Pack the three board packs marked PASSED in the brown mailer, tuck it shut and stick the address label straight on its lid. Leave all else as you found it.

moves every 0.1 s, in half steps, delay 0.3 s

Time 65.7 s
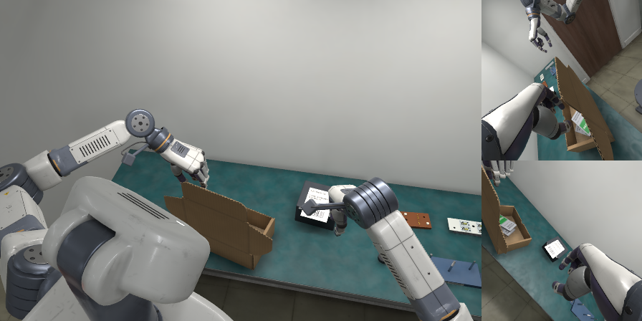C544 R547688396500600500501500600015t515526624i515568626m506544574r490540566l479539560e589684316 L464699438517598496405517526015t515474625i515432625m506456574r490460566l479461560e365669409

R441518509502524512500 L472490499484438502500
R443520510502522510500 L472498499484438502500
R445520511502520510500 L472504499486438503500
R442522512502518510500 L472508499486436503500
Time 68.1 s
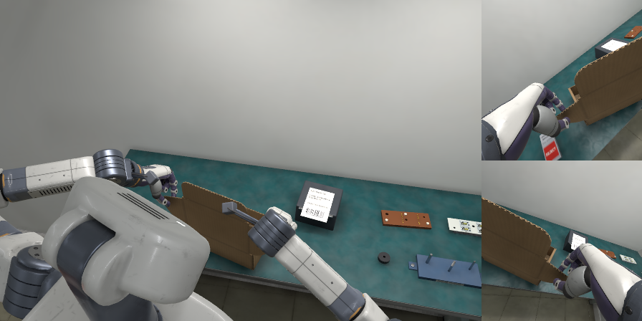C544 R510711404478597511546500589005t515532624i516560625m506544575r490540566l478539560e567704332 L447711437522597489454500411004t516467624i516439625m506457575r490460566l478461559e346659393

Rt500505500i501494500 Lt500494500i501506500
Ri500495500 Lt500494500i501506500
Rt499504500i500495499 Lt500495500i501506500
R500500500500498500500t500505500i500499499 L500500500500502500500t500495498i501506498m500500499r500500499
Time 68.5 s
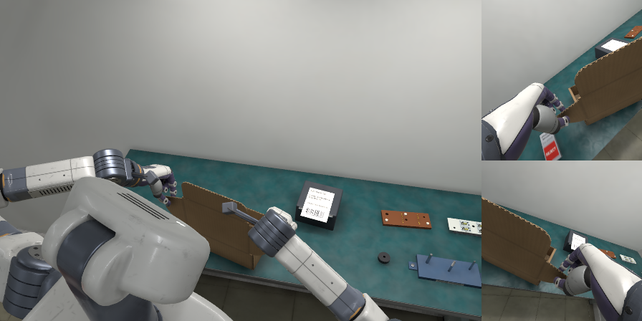C544 R510711404478597511546500589000t515536624i516556626m506544575r490540566l478539560e567704332 L447711437522597489454500411000t515463625i516443626m506457575r490460567l478461559e346659393

R503500503501484498500t500504499i501495499l500500499 L503500503499516502500t501487494i502514494m500500497r500500497l501500498
R503500508499468497500t501511495i502486495m500500497r500500498l501500498 L506500507501534503500t503479490i504521489
R505500513500452496500t502518492i504477490r500500497l501500497 L509500510503548503500t503478490i504521489m500500497r500500497l501499497
R503500514500446496500t503522490i505476488m500500497r500500497e533472488 L510498511504554502500t502478490i504521490m500500497r500500497e511502514
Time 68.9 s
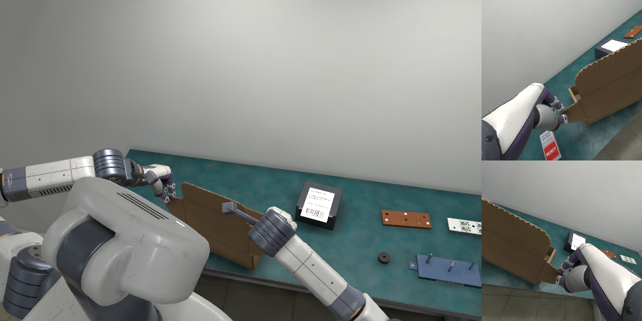C544 R510711404478597510543500590000t515539625i516555626m506544575r490540566l478539560e568704332 L447711437521597488451500413000t515460624i517447626m506457574r490460565l479461559e346659393

R504500517501442494500t502524490i504480490m500500497r500500497l501500497 L512498512505558502500t502478491m500500497r500500497l501500498e519506521
R502498516501444494500m500500497r500500497 L515498511505558504500m500500497r500500497l500500498e525510528
R501498518501444494500i504479490m500500497r500500497l501500498 L518500510507558505500m500500497r500500497l500500498
R498500519501442494500m500500497r500500497l500500498 L518500510507558503500
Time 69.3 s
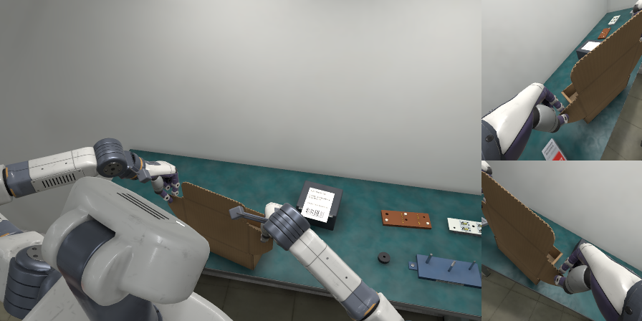C544 R511711406480598502511500599000t516538624i517551625m506544571r490540563l479539557e574699329 L449711439514598485425500434000t516459624i517447625m506456570r490460562l479460556e348660395

R495500522501442494500 L520498509508558501500m500500497r500499497l500499498
R493500521503442493500t501523490m500500497r500501497l500500498 L521500507508558501500
R490498522506442492500 L524500504510560502500m500500497l500499498
R490500522506442492500m500500497l500501498 L525500502510560502500
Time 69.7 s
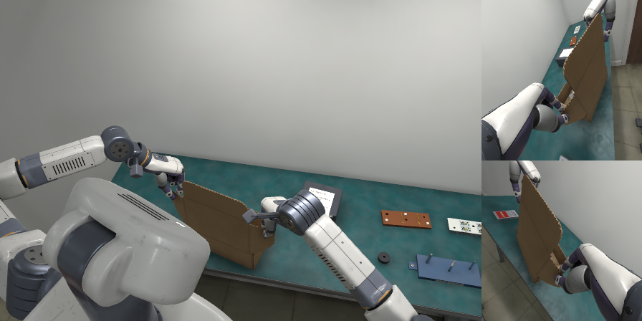C544 R511711410485599496473500596000t516538624i517551625m506544567r490540560l479539554e576694331 L451711441506599486406501467000t516460624i517448625m506456566r490460559l479460553e354664401

R486500522506442492500r499501498 L526498500511558500500t501477490m500499498r500499499l500499499
R484500521508444492500 L527500499511556500500
R481500518508444492500m500501499r500501499l500501499 L526500496512558498500
R481500518509444493500t501517493i503484493 L527500492512556498500t500483493i502515493
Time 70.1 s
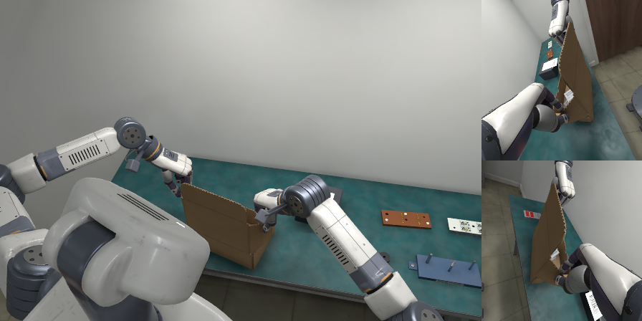C544 R509711414493600495438500579000t516539624i517551625m506544564r490541557l479540552e575690337 L456711442500600491400501506000t516460624i517448625m506456564r490459557l478459551e363668408

R483500514507454494500t500506498i501495498 L523500493510546498500t500494498i501505498
R489500510506472496500t500499500i500501500m500499501r500499500l500499501 L516500494507530499500t500501500i500499500
R497500501503506499500t501497500i500504500 L503500499500496500500t501503500i500497500
R507500494499536502500t500496500i499505500 L490500502495464502500t501504500i500495500
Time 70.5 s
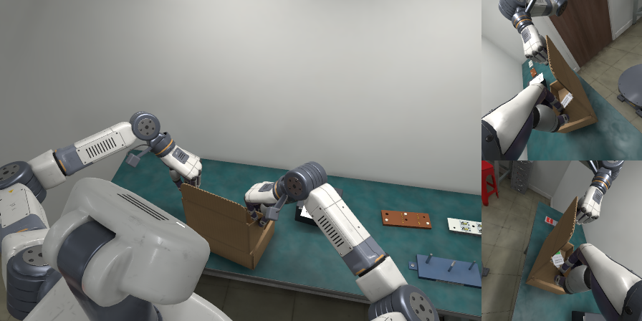C544 R506711418499600498414500552000t516538624i517551625m506545563r490542556l478541551e570688343 L461711441500600498409501540000t516461624i516448625m506455563r490458557l478458551e371671413

R512500488496552505500t500489499i498516500m500498503r500499502l500500502 L483500504495446502500t500511499i499487500m500501505r500500503l501502503
R514500489494556504500t499489499i498513500m500500507r500500506l501499505 L483500504495442502500t499511499m500501504r500501504l500501503
R514500489496558505500t499490499i499509500r500500505 L483500504493442501500t499509499m500501508r500501507l500502505e456482472
R514502489495560507500m500500504r500500503l500500502 L482502505491442500500t499505499e457478473
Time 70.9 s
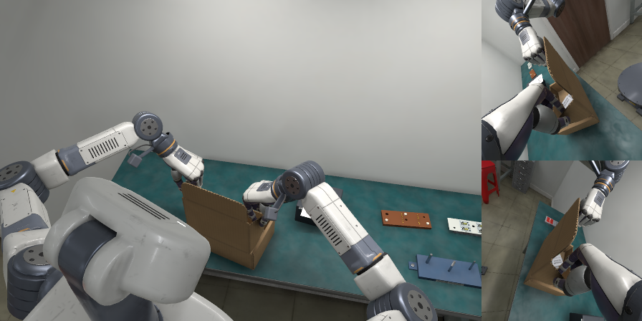C544 R507711417498600498423499564005t516531625i516557625m506543565r490540557l478540552e572689341 L460711442500600497404500526004t516468625i516442625m506456564r490458557l478459552e368671411

R512502488497558507500t499500500m500500502r500500502l500500502 L481500503494442499500t499501500m500499504r500500504
R511500485495558507500t500495500i500508500m500500502r500500502 L483500499494442499500t499505500i499492500m500500502l500500502
R509492484496556505500t500493500i500512500m500500502 L483492499494442499500t500508501i499488501m500500502r500500502
R508482486498556505500i500511500m500500502r500500502l500500502 L483484499493446497500
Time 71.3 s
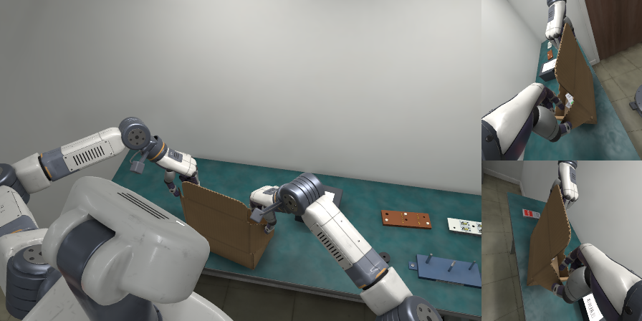C544 R509711415493600497453499588018t515521624i515566625m507543571r490540562l478539556e574691336 L457711442501600492401500488017t515477624i516434625m507457571r490460564l478461557e360667406

R505468489497554507500m500501502r500500502 L486468498491446496500i500494500m500500502l501500502
R501462487494552513500 L487460494488448497500
R500468485494554519500t501500501 L486468492482446496500
R500484480491554525500 L485484489475446493500
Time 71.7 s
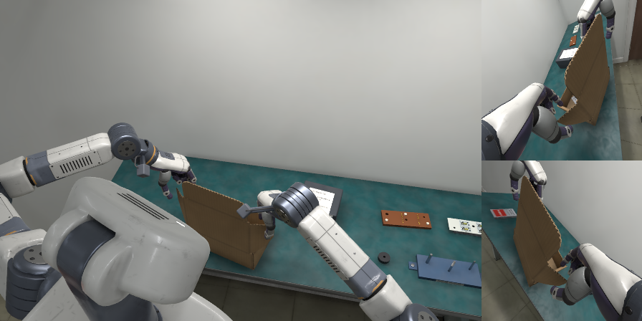C544 R510708412487599499489500599031t514515624i515578625m507543574r490540565l478539559e574693335 L454708442506599488412500453030t515484625i515422626m507457573r490460566l478461558e354663401

R501496478491556526500 L483496488472444490500
R501498478490558528500 L482498486470442489500
R499500478491558531500 L480500485469440491500
R498500475491558531500e482528490 L480500485469440491500
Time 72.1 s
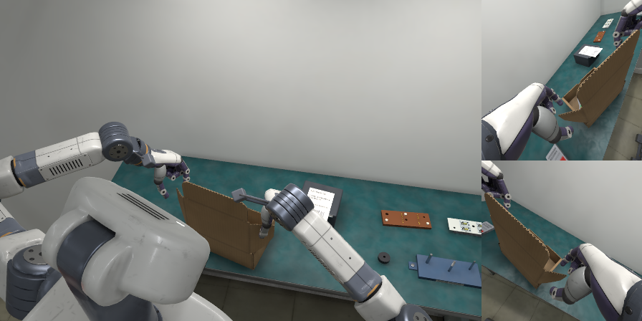C544 R510703409472596501525506597032t515515625i515579625m507544574r490540566l478539559e571696335 L451703439517596478434494425031t515485625i515421625m507457574r490460566l479461560e351661398

R498500475491558531500e484524491 L480500485470440489500
R498498475489558530500e500506496 L480500485470442489500
R499500478490554528500e512490497 L480500485472448490500
R500500480492546523500e522476499 L484500487475456493500
